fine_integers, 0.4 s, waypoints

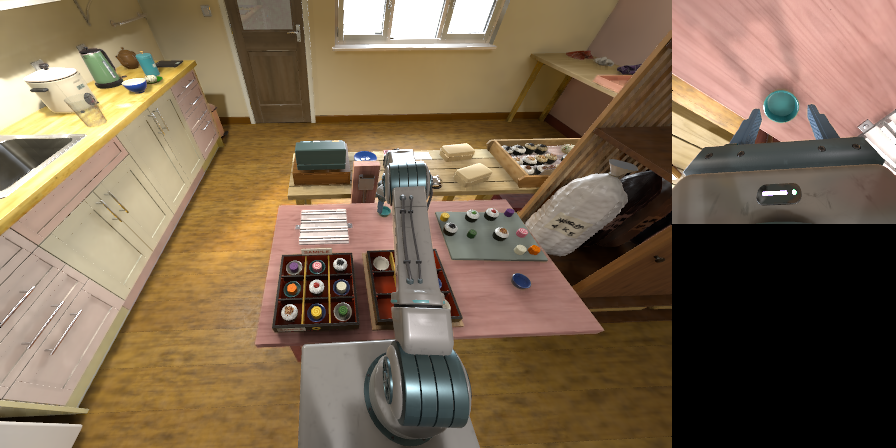R 733 -106 851, -1 0 -100, -69 72 1, 67. Base. Camera 3 146 1570, 66 -3 -75, -5 -100 0
73271,-10647,85082,11734,-29022,-91,6681,0,0,0

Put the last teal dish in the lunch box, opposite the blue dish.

73520,-10943,82683,11755,-29115,-15,6681,-11,-1,-1
